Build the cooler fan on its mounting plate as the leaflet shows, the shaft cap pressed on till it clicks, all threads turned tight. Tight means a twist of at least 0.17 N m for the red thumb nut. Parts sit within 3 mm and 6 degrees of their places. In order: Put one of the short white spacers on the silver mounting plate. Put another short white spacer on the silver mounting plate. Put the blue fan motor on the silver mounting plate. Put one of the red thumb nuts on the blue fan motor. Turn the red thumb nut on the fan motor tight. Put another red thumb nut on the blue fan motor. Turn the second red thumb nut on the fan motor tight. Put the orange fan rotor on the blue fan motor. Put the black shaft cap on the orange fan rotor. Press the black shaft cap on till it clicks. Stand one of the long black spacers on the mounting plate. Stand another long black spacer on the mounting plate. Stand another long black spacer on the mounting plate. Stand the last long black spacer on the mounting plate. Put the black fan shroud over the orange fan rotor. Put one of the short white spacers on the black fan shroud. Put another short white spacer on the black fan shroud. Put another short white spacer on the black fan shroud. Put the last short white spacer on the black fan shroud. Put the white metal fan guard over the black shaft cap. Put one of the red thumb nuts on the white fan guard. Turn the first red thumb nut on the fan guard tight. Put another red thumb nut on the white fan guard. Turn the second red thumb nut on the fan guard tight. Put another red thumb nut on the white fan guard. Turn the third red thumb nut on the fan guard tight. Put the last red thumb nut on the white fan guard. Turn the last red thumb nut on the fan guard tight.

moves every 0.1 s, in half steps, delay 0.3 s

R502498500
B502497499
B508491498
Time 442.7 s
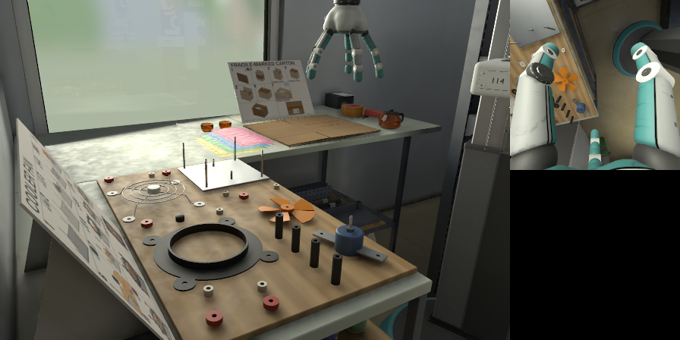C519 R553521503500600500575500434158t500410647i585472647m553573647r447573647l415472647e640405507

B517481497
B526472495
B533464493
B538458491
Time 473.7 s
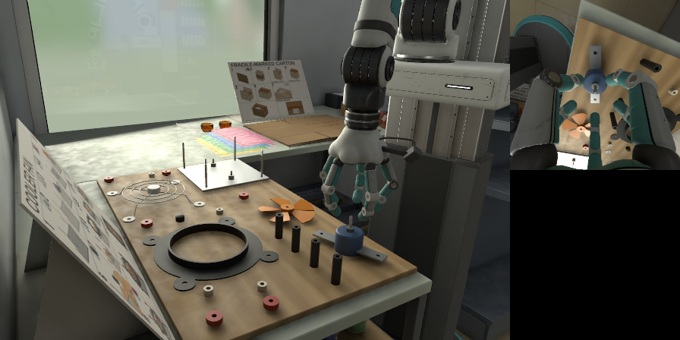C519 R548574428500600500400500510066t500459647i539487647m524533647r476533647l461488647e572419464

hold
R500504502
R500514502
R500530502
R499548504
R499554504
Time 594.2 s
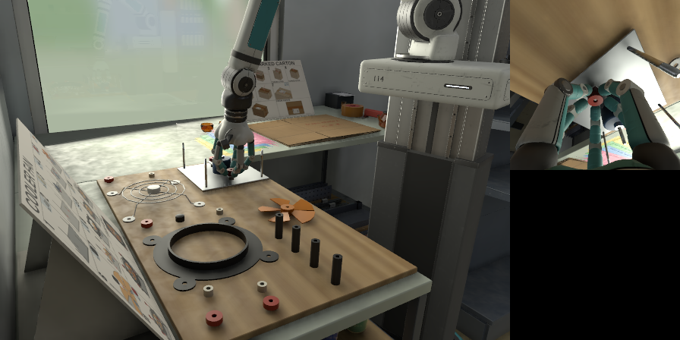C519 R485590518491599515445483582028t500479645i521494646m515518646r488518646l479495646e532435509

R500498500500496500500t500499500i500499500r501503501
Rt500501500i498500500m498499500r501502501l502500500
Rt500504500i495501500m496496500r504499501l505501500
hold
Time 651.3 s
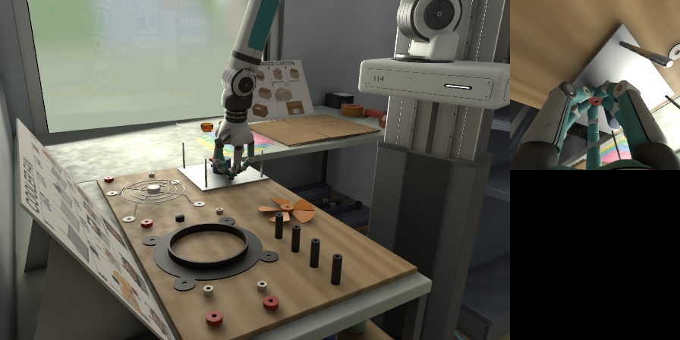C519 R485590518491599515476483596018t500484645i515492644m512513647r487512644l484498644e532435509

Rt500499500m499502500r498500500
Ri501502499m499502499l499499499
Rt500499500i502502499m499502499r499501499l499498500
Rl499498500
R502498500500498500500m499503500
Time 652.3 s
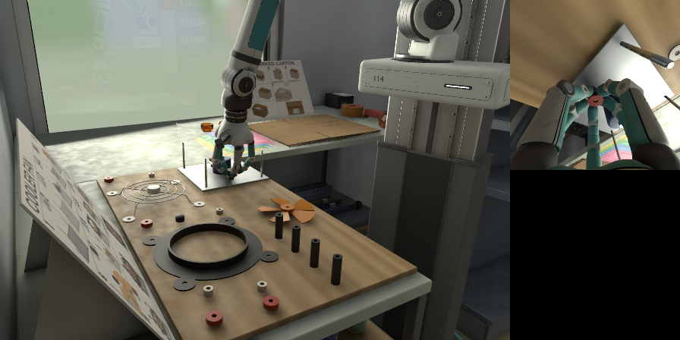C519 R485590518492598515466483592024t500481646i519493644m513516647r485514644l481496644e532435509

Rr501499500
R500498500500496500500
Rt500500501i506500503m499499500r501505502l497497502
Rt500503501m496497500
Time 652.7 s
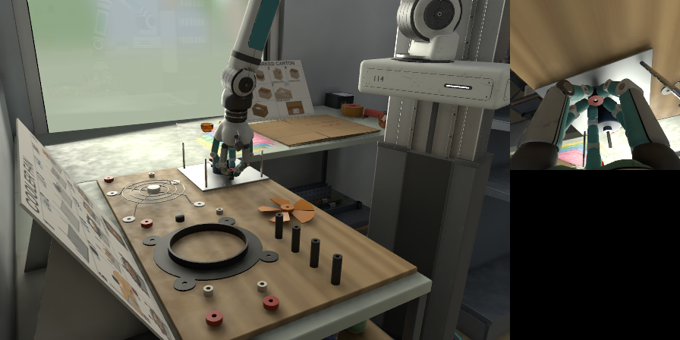C519 R485590518492598515429483568024t500481646i518493644m513517647r485513645l482496645e532435509

Rm496497500r501505501
R502500500t500501500i503499502m499499500r502503501l500499501
Rt500506496i493502497m494492494r507494496l509503496
Rt500512492i483505491m489484488r512486490l518506490
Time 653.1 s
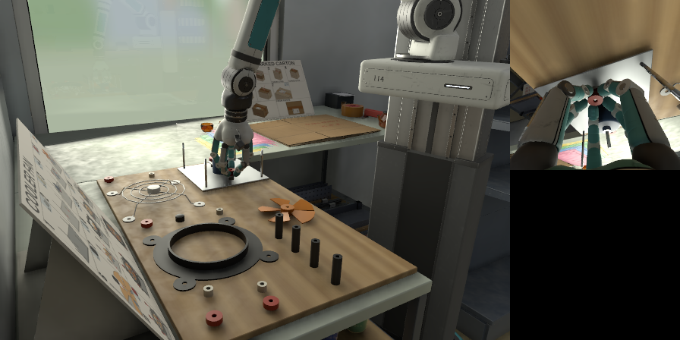C519 R485589518491598515428483568023t500482647i521493645m512516648r486515646l479494646e532435509

R502502502500502500500t500515491i482506489m487482486r513484488l520506488
R502500500500508502500t500515491i485505491m486482486r513484488
R502498500498516502500t500516491i485505491m485482486r513483488l518507489
R502498500497518504500i484505490m484481484r512482487l518507488
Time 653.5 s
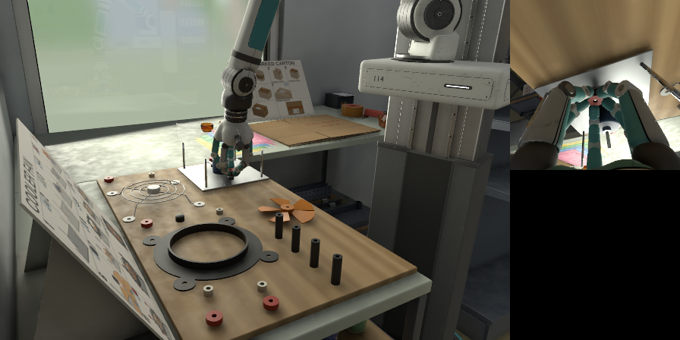C519 R485590518492598515429483568019t500483646i516495643m512514646r488514645l484494645e532435509

R502498500499520504500t500516491m483482484l518506488
R500498500499520504500i484506490r511481487
R500498500499520504500
R500498500497520504500i485508490m480484484r509480486l518504489
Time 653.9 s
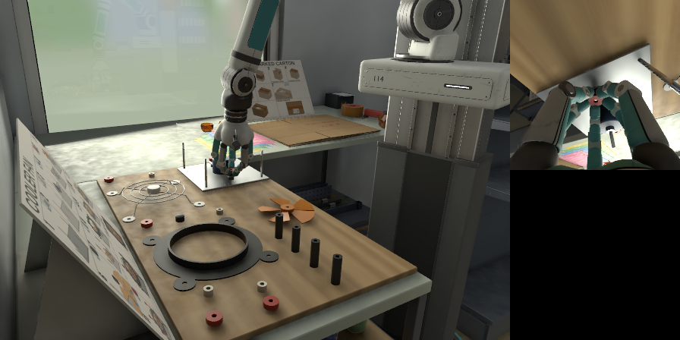C519 R485590518492599515438483576019t500484645i516494643m513513646r490514645l485496644e532435509

R500498500497520504500
R500498500499522504500i486509490m479485484r508478486l518502489
R502498500499520504500
R502498500499514504500i487511490m478485484r506477486l519500489
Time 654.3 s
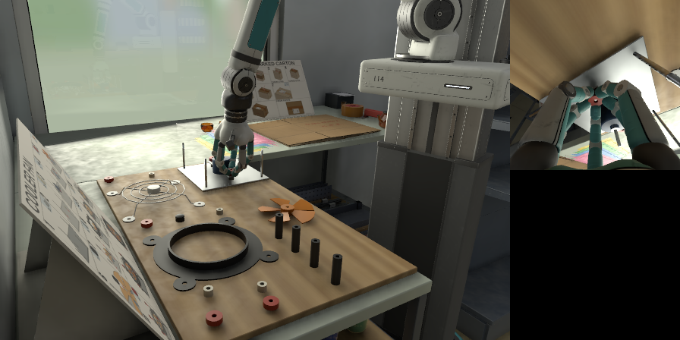C519 R485590518492599515449483585019t500483646i515493643m514512646r491515645l484497644e532435509

R502498500500506502500
Rt501516490i488512491m478486484r506476486l519498489
hold
Rt501513493i489508493m484486488r507481489l515501492
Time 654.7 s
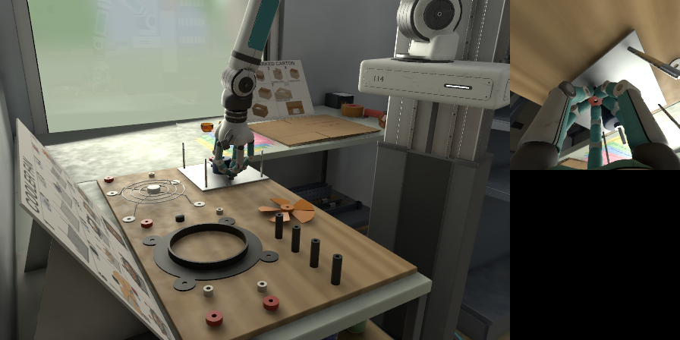C519 R485590518491598515458483589019t500484646i515492643m513512646r490515645l484498644e532435509

Rt500505497i496504497m493495496r502492496l506500497
Rt500499500i501500500m501500500r501500500l499500500
Rm500501500r499500500
Rt500499500r499500500
Ri501500500m499501500l500499500
Rt500499500
Rm499501499r499499499
Rl500499499
Rl500499499
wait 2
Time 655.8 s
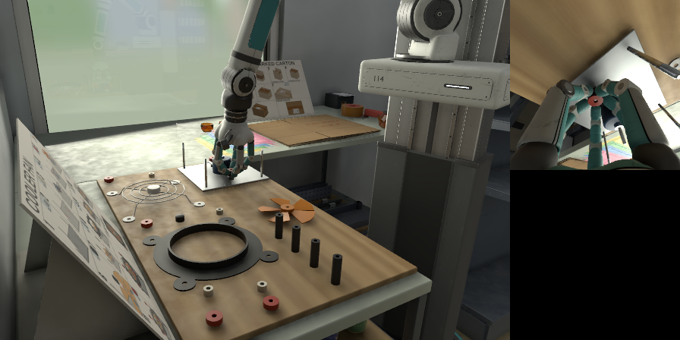C519 R485590518491598515458483589025t500481646i517491643m515515646r488517645l481497644e532435509

R502498502494498497500
R502498502489492492500
R500498502491482492500
R502498500497474495500
R502498500500472498500l501501500
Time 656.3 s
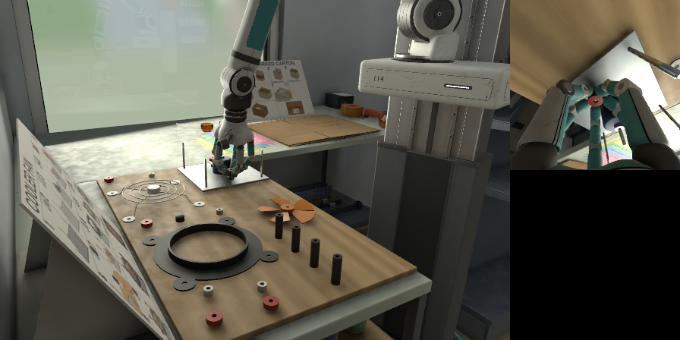C519 R485590518494599511456487589025t500481646i517491643m515515646r488517645l481497644e532435511

R502498500500472498500i499501499
R502498500500480498500i498501499
Rr501500500l501501500
Ri497501500
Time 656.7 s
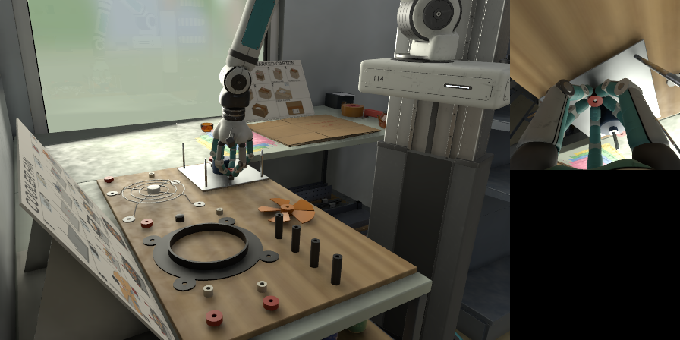C519 R485590518495599509439490578025t500481646i517491643m514515646r488517645l481496644e532435512

Rt500500501i507500504m498502501r499503502l497497502
Rt500504500i508500503m496499501
Rt500504500r499503501
Rt500505500m496497500l498498501
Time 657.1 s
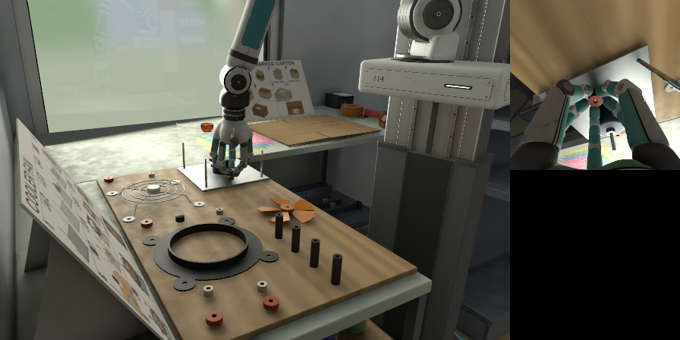C519 R485590518495599509436490576025t500480646i517492644m514516646r487516645l481496645e532435512

Rt500506497i491503496m494493495r506494496l509502496
Rt500513491i480507489m488484487r513485489l519506489
Rt500520486i472509483m482476479r518477482l527509482
R502498502500508500500t500517489i484506490m484481484r513482487l518507488
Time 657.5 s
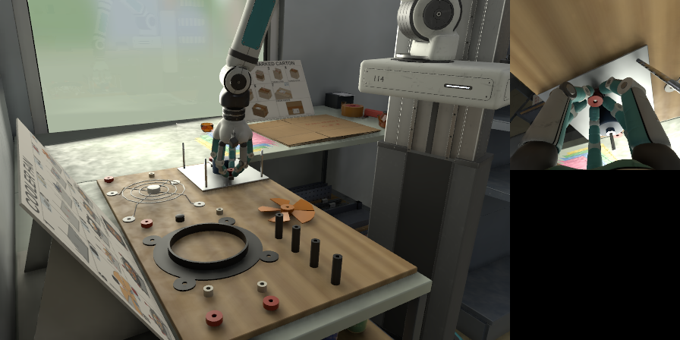C519 R485589518495599509436490576022t500483647i522492646m512515647r487516646l480494646e532435511

R502496502500516502500i484506490m483482484r513482487l518507488
R502496502500522502500t500519488i481506488m481480481r514480484l520508486
R502496502498522502500i481507488r514479484l521507486
R502496502498522502500m480481482r513478484l521506486
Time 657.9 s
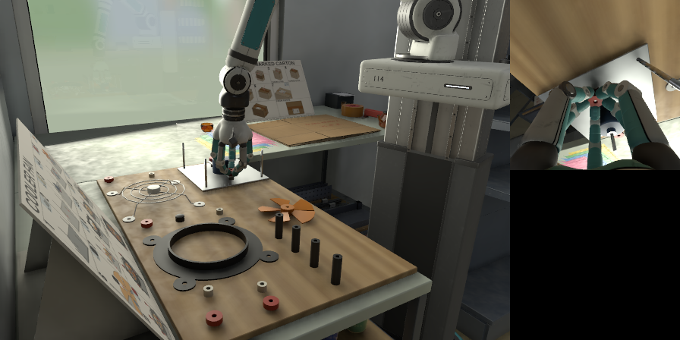C519 R485590518495599509439490578019t500484645i515495642m513513646r489515644l485495644e532435512

R502496502499522504500i482508488m479482482r512477484
R502496502499522504500
R502496500500522502500i483510488m478483482r510477484l522504486
R502496500500514502500
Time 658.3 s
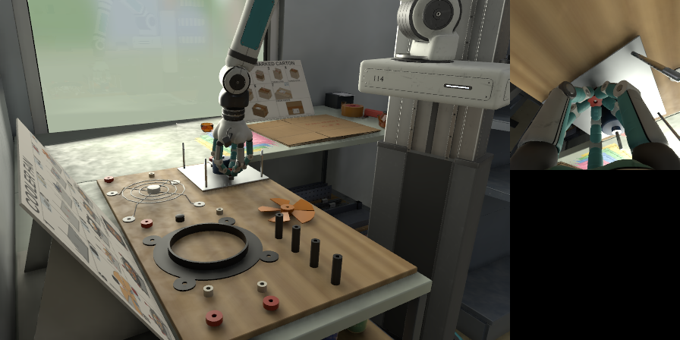C519 R485590518495600509451490587019t500484645i514493643m514512645r491516644l484496644e532435512

Ri484512488r508476484l523501486
R502496502500502500500
Ri484514488m478483482r507475484l523500486
hold
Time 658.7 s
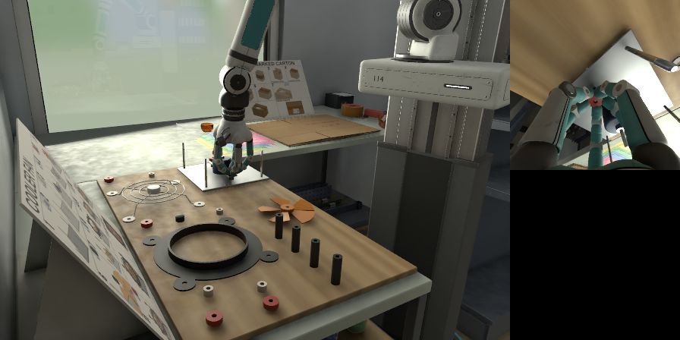C519 R485590518495599509462490592018t500484645i513492642m513512645r492517644l484497644e532435512

Rt500518489i485515488m478484483r506475485l522500487
R502496500502508502500t500517490i486515489m479485484r505476486l521499488
R502498500501514504500i487515490m479486485r504476487
R502498500501518504500t500516490i488515490m479487485l520498489
R502496500502518502500r505477487
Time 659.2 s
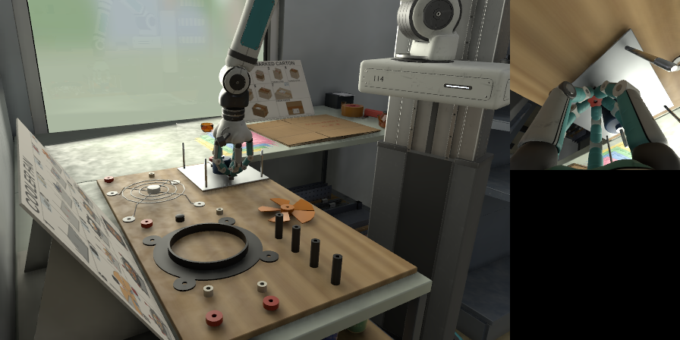C519 R485590518495599509462490592018t500484645i514492643m513512645r491516644l484496644e532435512

R502496502500512502500i488516490r509483489l519496490
R502498502500506502500t500515491i489516490m478488486r509484489
Ri489517490l520494490
hold
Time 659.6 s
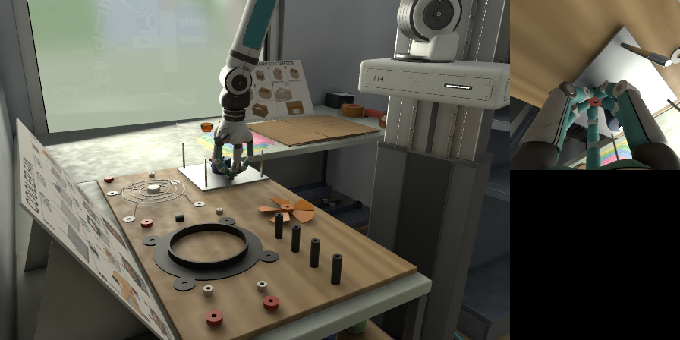C519 R485590518494599510472488595018t500485645i514492643m513512645r487512644l484497644e532435511

Rt500512493i490512492m483488488r508487491l516497492
Rt500505497i496505497m493496496r503495497l506498497
Rt500499500i500501500m500501500r499500500l499500500
Ri501500500r499500500
Rm500501500r499500500
R502498500t500500499l500499500
Ri501502500
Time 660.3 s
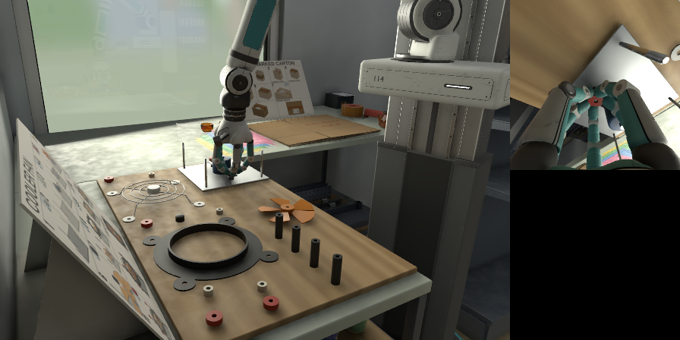C519 R485590518494599510473488596020t500483645i514491643m514513646r487513645l483498644e532435511

hold
Rr500500499l500498499
Rt500501500i500502499l501498499
R502488500m499501499
R502476500
R505470497
R509474493500498498500t500499499i501500500m501502500r499501500l499500500
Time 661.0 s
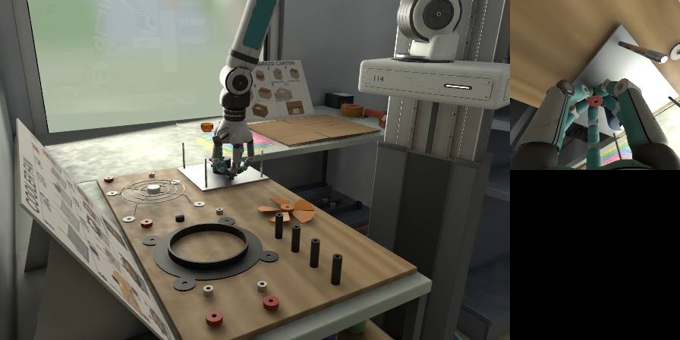C519 R485590518494599510474488596023t500482645i516491643m514514646r486514644l482496644e532435511

R512480486500494498500t500492501i508498503m503506501r497506502l493498502
R517486480498490498500t500488501i513497503m505509501r496510502l489496502
R520490477498490498500t500486501i516497503m506511501r494513502l486494502
R520492475498490498500t500487501i515497502m506511501r494513501l486494502
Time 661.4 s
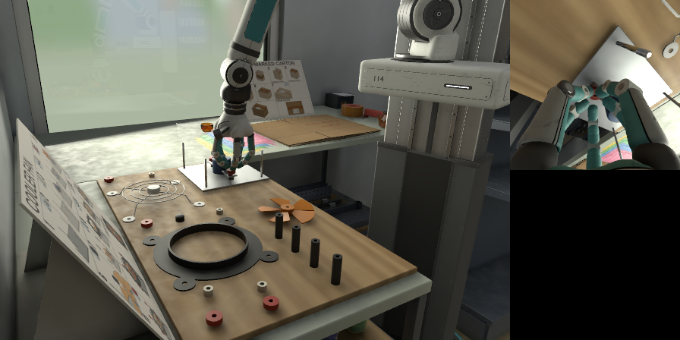C519 R486584517494599511473488596023t500482645i517492643m514515645r485514644l482495644e536431510

R521494473498488498500t500488501i514496501m506511501r493512501l487495501
R520494475498488500500t500488500i513496500m507510500r493511500l488496500
R518494477498488500500t500489500i512496500m507510500r493510500l488496500
R520496475498490498500t500489500i512496500m507510500r493510500l488496500
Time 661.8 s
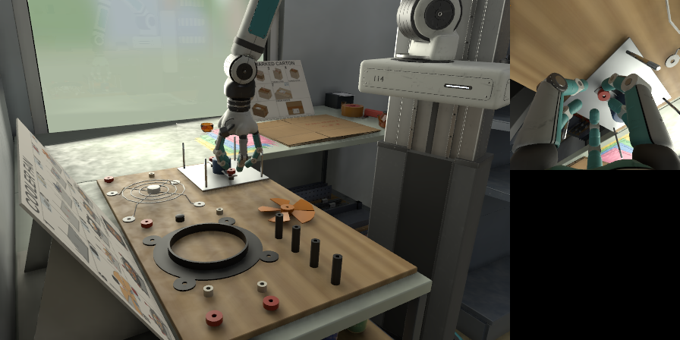C519 R490583512495599509465490593053t500465646i534489646m520528647r479528646l466489646e538428507

R520496475498490498500t500489500i512497500m507510500r493510500l488496500
R520494475500490498500t500489500i512497500m507510500r493510500l489496500
R520494475500488498500t500489500i511496500m507509500r493509500l489496500
R520494475498488498500t500489500i511496500m507509500r493509500l489496500
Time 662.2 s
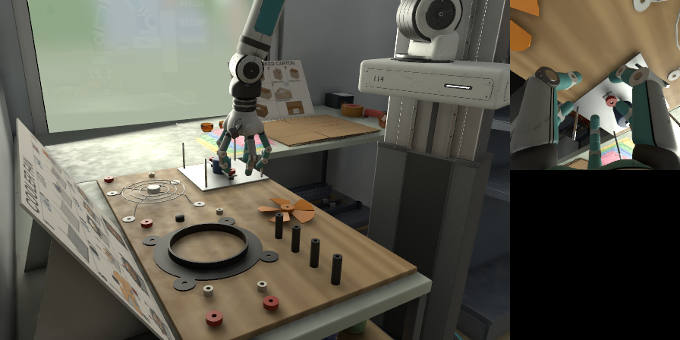C519 R493582506495600508458491590082t500451647i548484646m529539647r471540647l452485647e539427505

R520494475498490500500t500489500i511496500m507509500r493509500l489496500
R520494475498490500500t500489500i511496500m507510500r493510500l489496500
R520494475498488498500t500489500i511497500m507510500r493510500l489497500
R520494475498488498500t500489500i511497500m507510500r493510500l489497500
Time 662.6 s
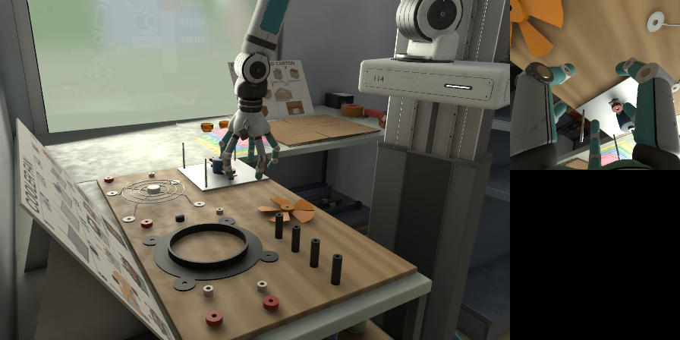C519 R497581501496600507451492587106t500439647i560480647m536549647r464550647l441481647e541425502

R520494477498490498500t500490500i508497500m505508500l491498500
R520494475498490498500t500494500i504499500l496499500
R520494475498488500500i501500500
R520496475498488500500i499500500
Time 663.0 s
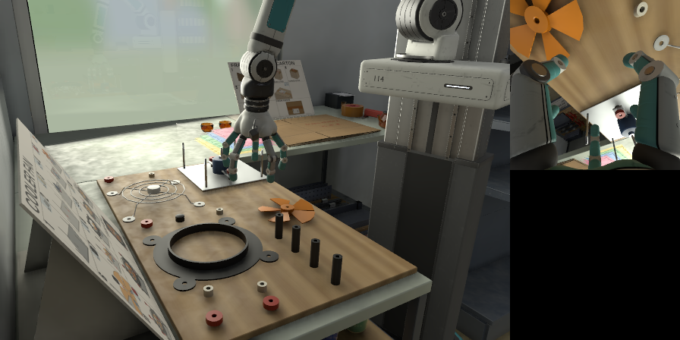C519 R501580496497600506444493582136t500425647i574476647m544561647r455562647l427476647e543424499

R520494477498488498500i499500500
R518494477498490498500
R518494475498490500500
R520496475498490500500
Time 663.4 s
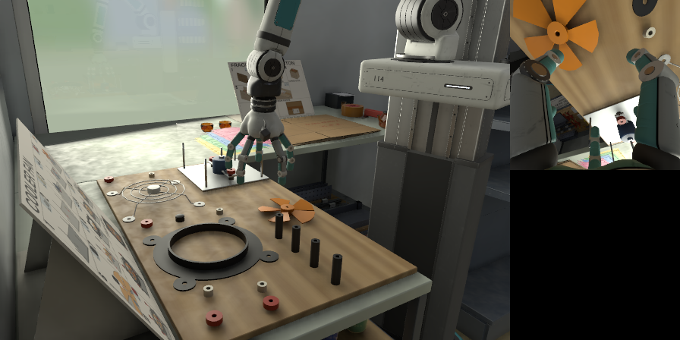C519 R505579489497600505436494577146t500418647i578475647m547566647r453565647l423475647e546422496

R522494475498488498500
R520494477498488498500
R518494477496488497500
R518494477496490499500
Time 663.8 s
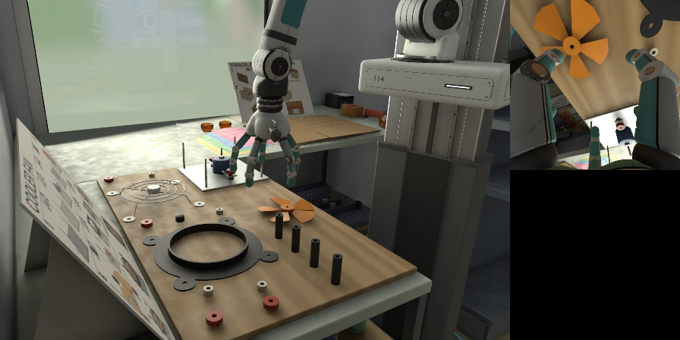C519 R509578485497600504431495572146t500418647i577475647m547566647r452565647l423475647e547421493

R520494475498490500500
R522494475498490500500
R520494477498488498500
R518496477498488498500
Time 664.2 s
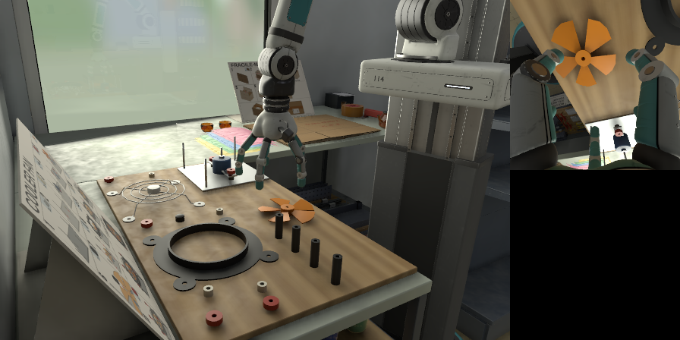C519 R513577478498600502425498566146t500418647i577475647m547566647r452565647l423475647e550420490

R518496477498490500500
R520496477498490500500
R517500480498490500500
R512506486498492500500
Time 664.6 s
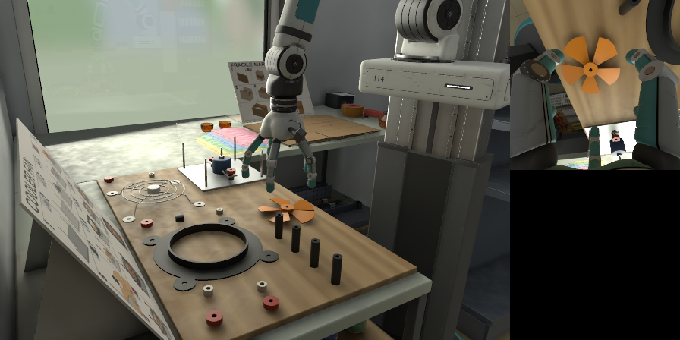C519 R517576473499600501419499559146t500418647i577475647m547566647r452565647l423475647e552419487

R507514493
R502516498
R502512500
R502504502
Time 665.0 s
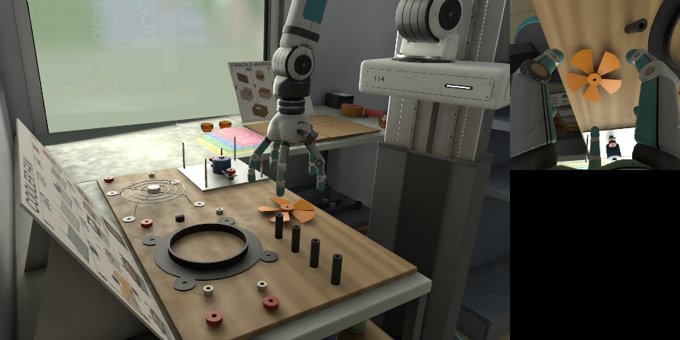C519 R520577469499600500416499554146t500418647i577475647m547566647r453565647l423475647e553420485

hold
hold
hold
hold
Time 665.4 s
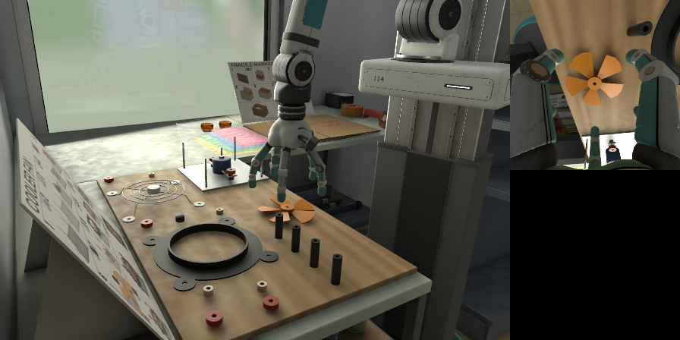C519 R520580469499600500416500554146t500418647i577475647m547566647r452565647l423475647e551421484

R500500502
hold
hold
R500498502
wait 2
R502510502
R502524502
R502542502500500498500
R502554502
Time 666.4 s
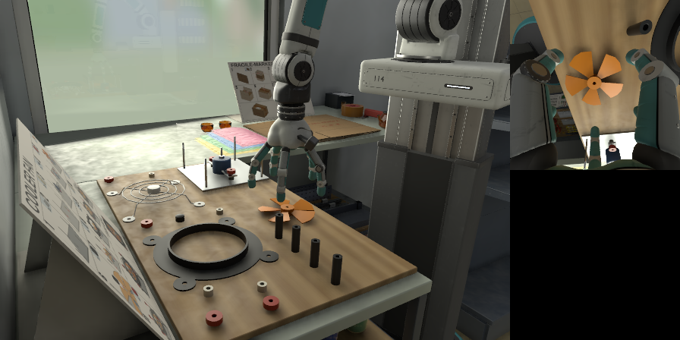C519 R520580469499600500416500554146t500418647i577475647m547566647r453565647l423475647e551421484

R502552502
R502540502
R502526502
R502518502
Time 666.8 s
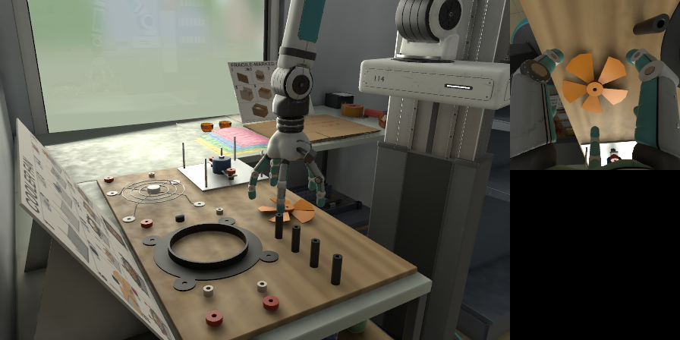C519 R520590469501600500416500554146t500418647i577475647m547566647r453565647l423475647e543430480

R502510500
hold
hold
R500498502t500502500i499500500m500499500l501500500
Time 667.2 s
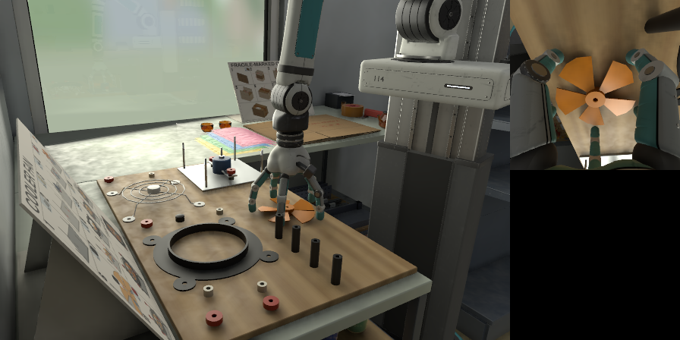C519 R520595469501600500416500554146t500418647i577475647m547566647r453565647l423475647e541433479

Rt500505500i496501500m498497500r502497500l504501500
Rt500508500i493503500m496494500r504494500l507502500
Rt500510500i490503500m495492500r506492500l509503500
Rt500509500i489504500m494491500r506492500l510503500
Rt500496500i499500500m501500500r501500500l501500500
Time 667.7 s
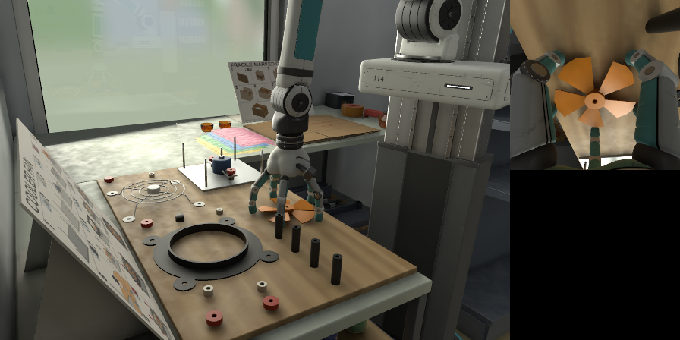C519 R520595469500600500416500554141t500422647i575476647m546564647r454564647l425476647e540433479

Rt500499501i495502501m497496501r503495501l505502501
Rt500503501i491503501m495493501r506492501l510503501
Rm494492501
Ri490503501r505493501l509503501
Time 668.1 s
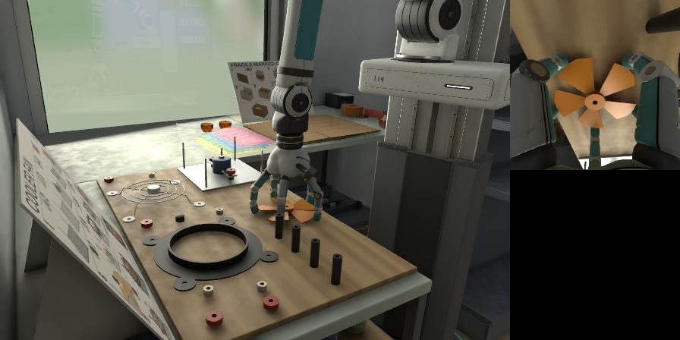C519 R520596469500600500416500554134t500424647i571477646m544561647r456560647l429477647e540433479

hold
hold
R501488504500498500500
R496474510500496500500
R481462529500490500500l509504501
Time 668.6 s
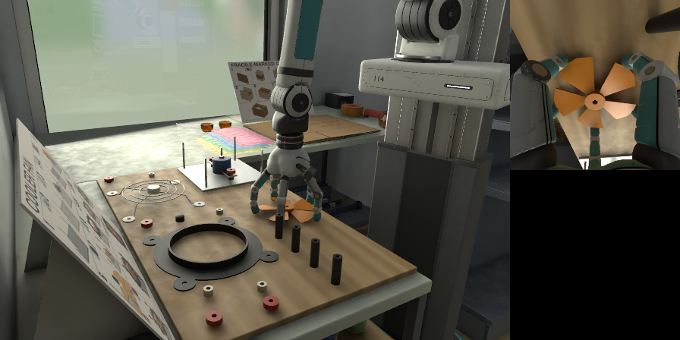C519 R520595469500600500416500554131t500426647i570477647m543559647r457559647l430477647e540433479

R467456552500480500500
R454454570500472500500
R449456579500470500500
R446458583500468500500
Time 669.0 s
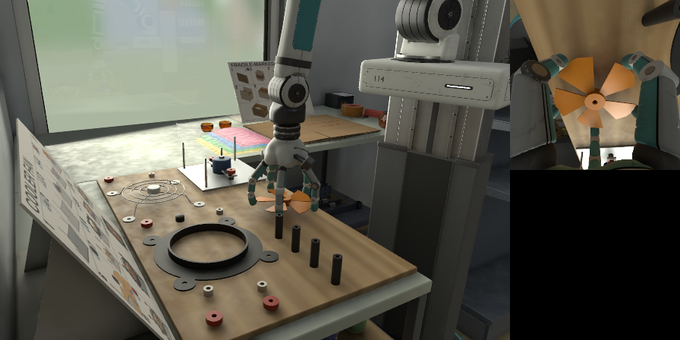C519 R517589474500600500412500547131t500426647i570477647m543559647r457559647l430477647e543428485

R446458583500468500500
R446458583500468500500
R446458583502466500500
R446456583502466500500
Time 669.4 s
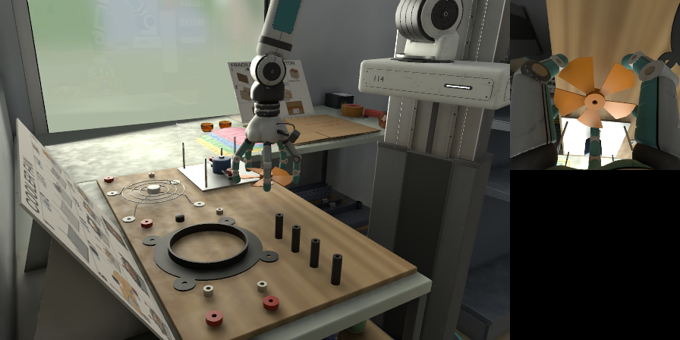C519 R507581489500600499404500528131t500426647i570477647m543559647r457559647l430477647e544424496

R449458581500468500500
R449458581500468500500
R447458581502468500500m496494501
R446464583502466500500
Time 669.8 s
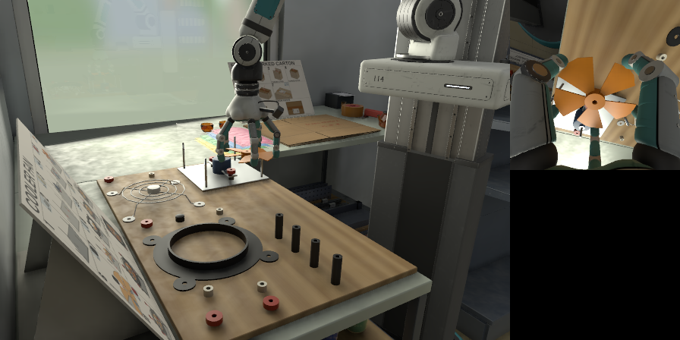C519 R493571509501600499400501501131t500426647i570477647m543559647r457559647l430477647e545421510

R447478581500468502500
R457510566500474502500
R473536544502482500500
R488540522502490500500
